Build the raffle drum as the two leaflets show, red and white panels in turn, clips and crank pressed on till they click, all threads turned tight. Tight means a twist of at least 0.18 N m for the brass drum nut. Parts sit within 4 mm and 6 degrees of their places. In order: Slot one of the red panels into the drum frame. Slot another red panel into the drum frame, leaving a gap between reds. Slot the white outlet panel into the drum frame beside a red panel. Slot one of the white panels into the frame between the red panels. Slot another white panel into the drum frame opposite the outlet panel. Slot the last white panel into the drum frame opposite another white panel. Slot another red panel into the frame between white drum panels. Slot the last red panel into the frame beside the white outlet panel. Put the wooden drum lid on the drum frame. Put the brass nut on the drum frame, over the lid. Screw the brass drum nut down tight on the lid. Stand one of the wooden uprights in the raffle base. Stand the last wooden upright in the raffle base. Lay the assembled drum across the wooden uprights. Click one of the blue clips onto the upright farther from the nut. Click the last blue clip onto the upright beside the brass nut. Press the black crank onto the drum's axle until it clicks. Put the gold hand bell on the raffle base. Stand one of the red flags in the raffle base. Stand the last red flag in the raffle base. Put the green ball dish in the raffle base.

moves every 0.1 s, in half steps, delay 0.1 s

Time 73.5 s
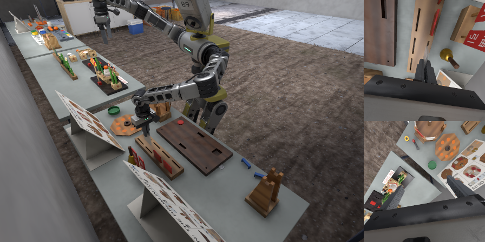C539 R395583540500600500510500400110e435554594 L454664434499600500423500436004e523589421

L497430567501542496500
L497448567501556496500
L499462563502564498500
L499472563502566498500
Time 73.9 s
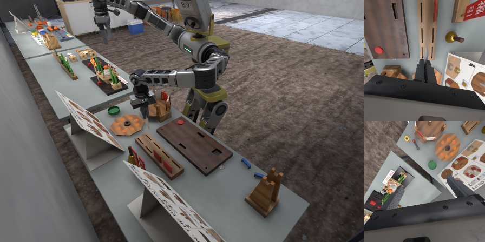C539 R395583540500600500510500400110e435555594 L453648447501600500408501461004e520583423

L498478561502568498500e469484518
L497484563501568496500
L497488563502568498500
L499492565504568497500
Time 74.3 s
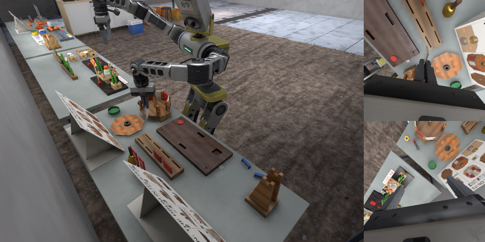C539 R395583540500600500510500400110e435555594 L453643461504600500401504511004e513580426

L499492565504568497500
L499494565503568495500e464492525
L497498565503568495500
L497502563506568497500
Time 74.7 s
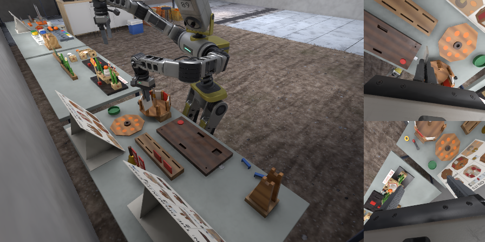C539 R395583540500600500510500400110e435555594 L452641475506600500419505558004e506579431

L499506563506568497500
L499510563506568497500
L499514563506568497500e459510535
L498522557506566497500e465510532
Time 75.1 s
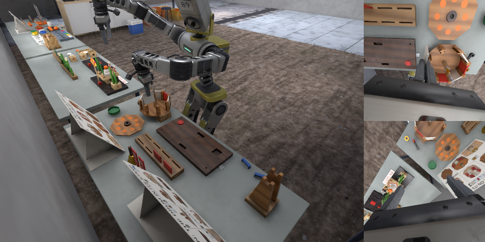C539 R395583540500600500510500400110e435555594 L452642489508600499458504591004e497581437

L498528549506560497500e469516530
L500534535506548497500
L499538520504532499500
L499532508502516500500
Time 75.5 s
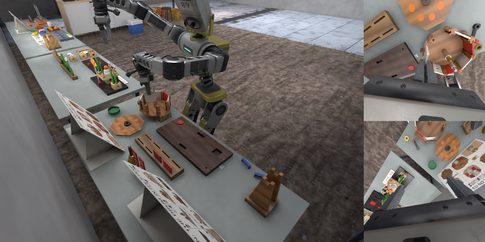C539 R395583540500600500510500400110e435555593 L451648499510599499501501600004e490584443

L500522502500506500500
L500510500
hold
L500500500
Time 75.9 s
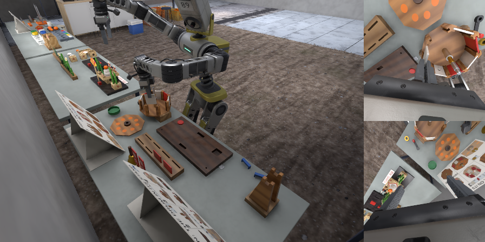C539 R395583540500600500510500400110e435555593 L451653501510599499509500600004e489587444

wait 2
L498502500500500498500
L496504503499500494500
L496508503501500492500
L496510501
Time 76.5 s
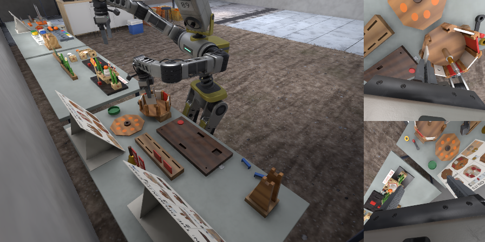C539 R395583540500600500510500400110e435555593 L451654501513599499509500600004e488588445

L498510500
L498508500
L498504500498500502500
L500504500499500506500
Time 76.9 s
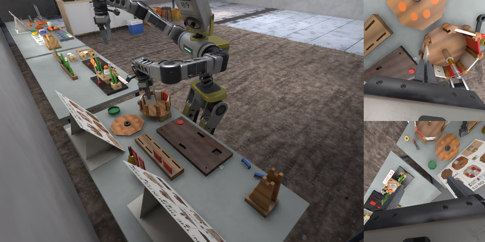C539 R395583540500600500510500400110e435555593 L450656501514599499509499600004e487589446

L504506499500500512500
L504506499502500514500
L506506499502500514500
L506506499502500512500
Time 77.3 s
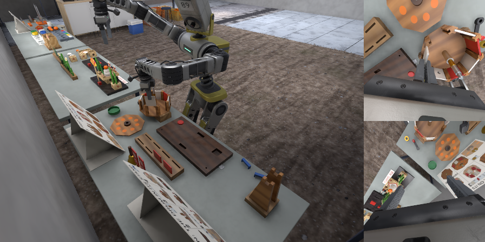C539 R395583540500600500510500400110e435555593 L451657501506600500509500600004e489589444

L504508499501500508500
L504506499501500504500
hold
L500500500
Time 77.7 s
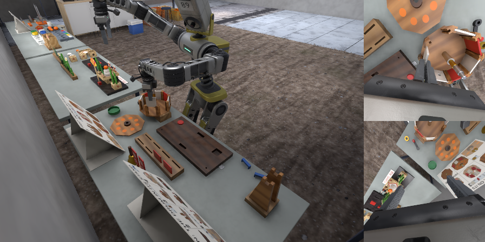C539 R395583540500600500510500400110e435555593 L452658501500600500509500600004e491590442

hold
hold
L500514500e498500502
L500528500
L500536500
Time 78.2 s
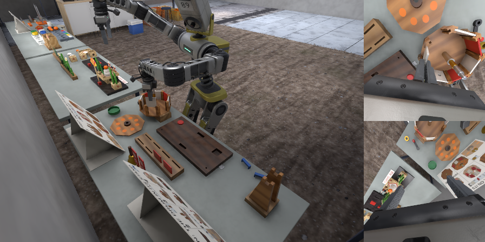C539 R395583540500600500510500400110e435555593 L452659501500600500509500600004e491590442

L500538502
L500540500
L500540500
L500534500
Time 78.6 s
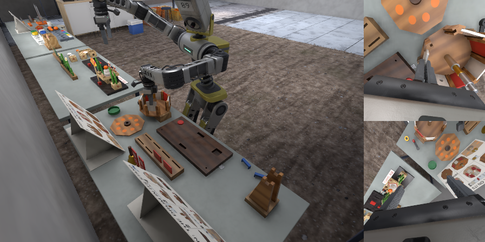C539 R395583540500600500510500400110e435555593 L452667501501600500509500600004e490594442

L500526500
L500516500
L500508500
hold
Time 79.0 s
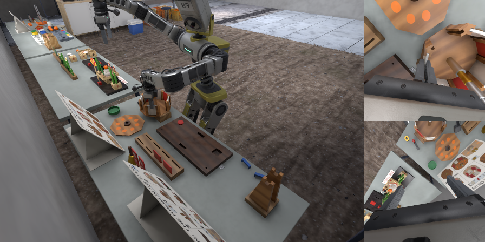C539 R395583540500600500510500400110e435555593 L452673501501600500509500600004e489597443

L500502500
hold
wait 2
L500502500500500500522
hold
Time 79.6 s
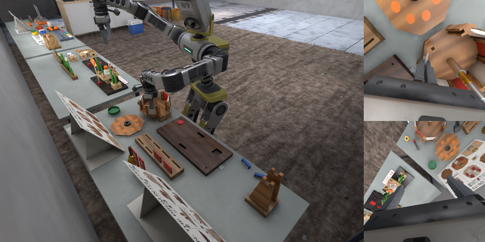C539 R395583540500600500510500400110e435555593 L452673501500600500509500600007e489598443

hold
hold
L500486498500496500500
L501464494500490500500
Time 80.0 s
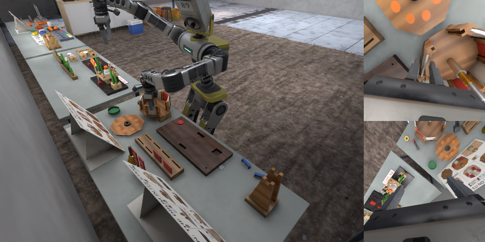C539 R395583540500600500510500400110e435555593 L452673501500600500508500600026e489598443

L503448479500478500500e515466483
L507440460500458500500
L511444437500442500503
L514456416500434500500
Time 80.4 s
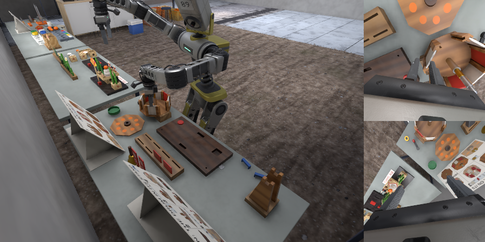C539 R395583540500600500510500400110e435554594 L453662495500600500485500599026e493592439

L516470406500430500500
L517480400500428498500e571484453
L517488398500428498500
L517492398500428500500
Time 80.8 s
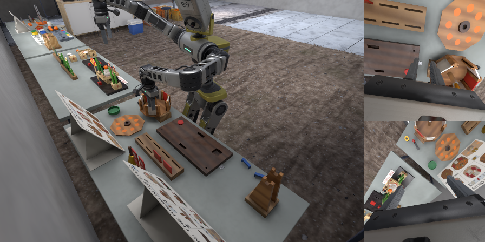C539 R395583540500600500510500400110e435555594 L457656474500600501437500578029e508588428

L518498395500428500500
L517502396500430500500
L517506396498430498500
L517510396498428498500e554502485
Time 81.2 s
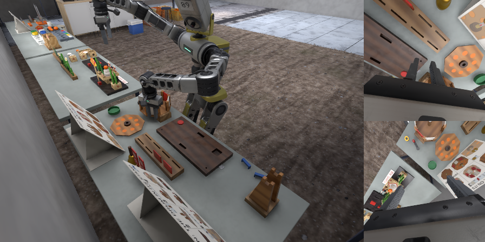C539 R395583540500600500510500400110e435555594 L461656452500600501406499535029e523589421

L517516398500428500500e549506488
L517520400500430500500e543510491
L516528404500430500500e532510495
L515538408500428500500
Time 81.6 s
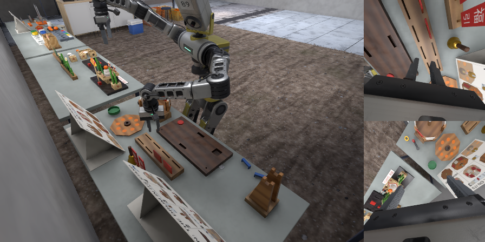C539 R395583540500600500510500400110e435554594 L465660430500600501402500482029e534590418

L513546421498434500500
L510556441498446500500
L504554465500462500500
L502540486500480500500
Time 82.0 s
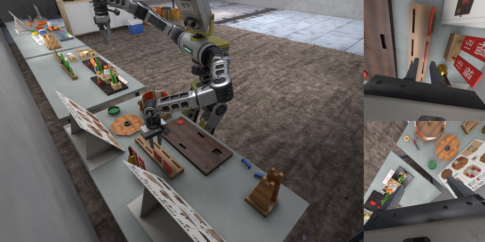C539 R395583540500600500510500400110e435555593 L468670415500600500420500440029e537594418

L500522498
L500508500498498500500
hold
hold
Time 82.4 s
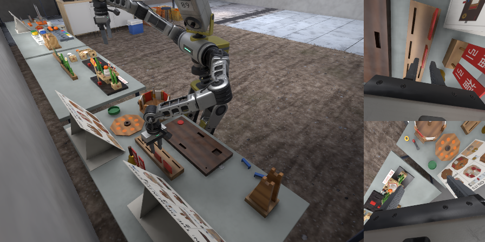C539 R395583540500600500510500400110e435555593 L468674414499600500424500435029e536596418

L500500500
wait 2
L500518500
L500536500
L500542500
L500536500
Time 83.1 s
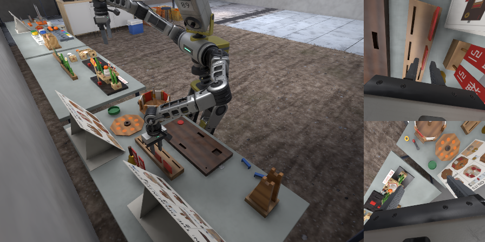C539 R395583540500600500510500400110e435555593 L468678414499600500424500435029e535598418

L500524500
L500514500
hold
hold
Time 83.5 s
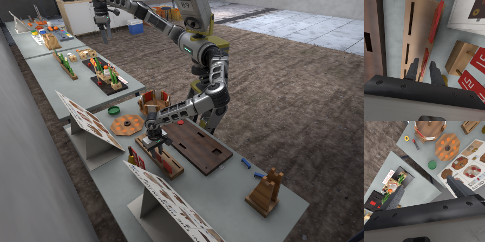C539 R395583540500600500510500400110e435555593 L468684414499600500424500436029e534600418

L500498500502500500471
hold
L500500500
hold
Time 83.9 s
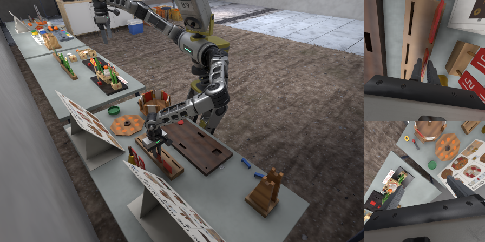C539 R395583540500600500510500400110e435555593 L468684414500600501424500436004e534600418

hold
hold
L500480500e504484499
L500454502
L497426507
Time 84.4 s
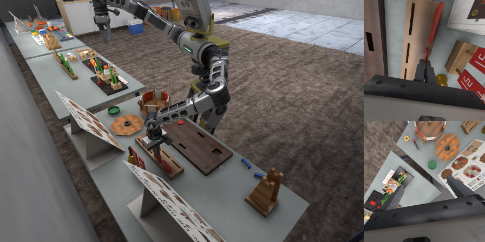C539 R395583539500600500510500400110e435555594 L468681414500600501424500436004e534599418

L496410513
L494398521502500502500
L489396532
L486400549502500502500e496466503
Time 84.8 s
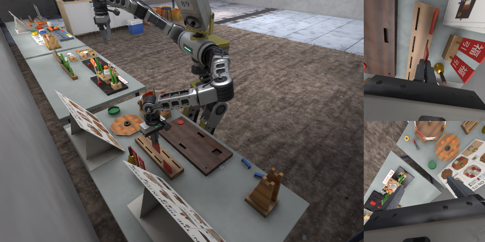C539 R395583540500600500510500400110e435554594 L466661417498600501423500436004e538593418

L481410564e483466505
L475422577502500502500e475470506
L471436588504500501500e463468510
L470452598504500501500
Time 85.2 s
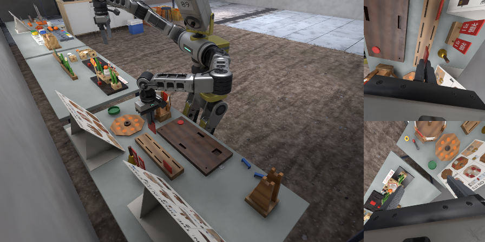C539 R395583540500600500510500400110e435554594 L462642432497600503424499435004e535586419

L469462605
L466474607502500502500
L464484610505502503500
L464494612e434482530
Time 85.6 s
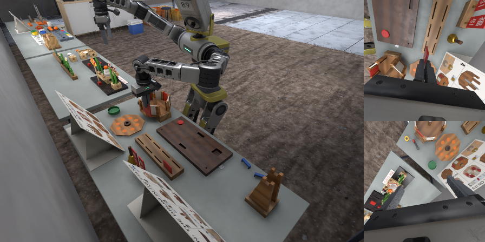C539 R395583540500600500510500400110e435555593 L454635454496600504424500436004e524581422

L466502611502500502500e429482537
L466508609502500502500e428490541
L466516609505500503500e429498545
L464522610e428502551
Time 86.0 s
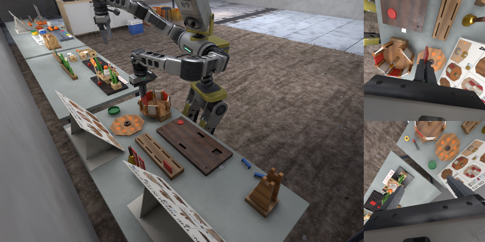C539 R395583540500600500510500400110e435555594 L447636478495600506423500436004e509578429

L466528607503500504500e429506557
L469538601e435512558
L473546588502500502500e444518554
L479550565502500502500
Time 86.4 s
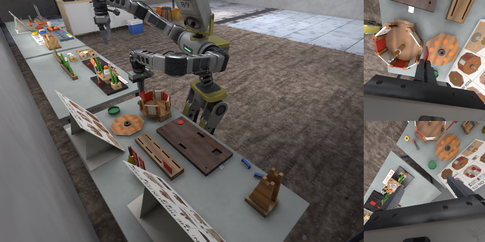C539 R395583540500600500510500400110e435555594 L439643501493599508423500436004e493579442

L487550541502500502500
L495538519
L499522506
L500510500
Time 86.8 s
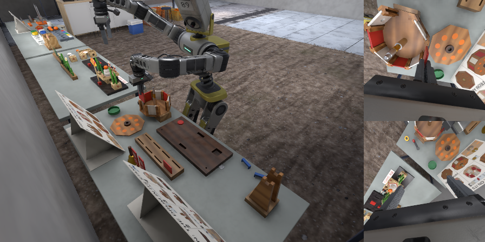C539 R395583540500600500510500400110e435555594 L437652508493599509423500436004e486584448

hold
hold
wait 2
L502502498502500502500
L502504498505500503500
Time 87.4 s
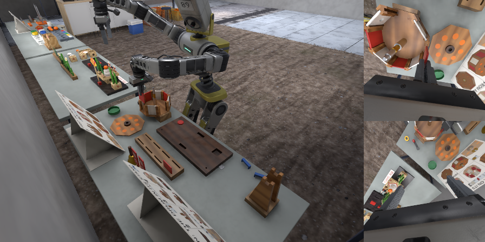C539 R395583540500600500510500400110e435555594 L437653508493599509423500436004e486585448

L502508498505500503500
L502510498
L502510498
L502508498
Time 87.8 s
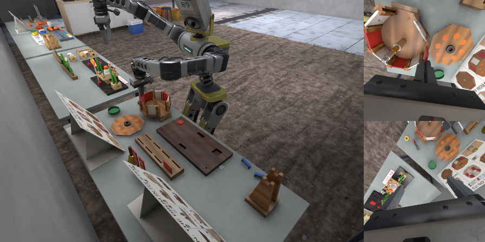C539 R395583540500600500510500400110e435555594 L437654508491599511423500436004e487586446

hold
L500504500495500497500
L496506503490500492500
L497508505488500490500
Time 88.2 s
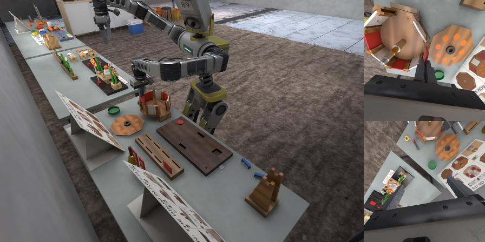C539 R395583540500600500510500400110e435555594 L437656507491599510423500436004e486587447

L497506505488500492500
L497506505491500495500
L497506505493500497500
L498506502
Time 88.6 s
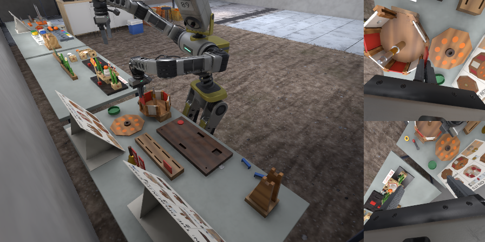C539 R395583540500600500510500400110e435555594 L436657508498600502423500436004e482586453

L498502500500500498500
L500500500
hold
hold
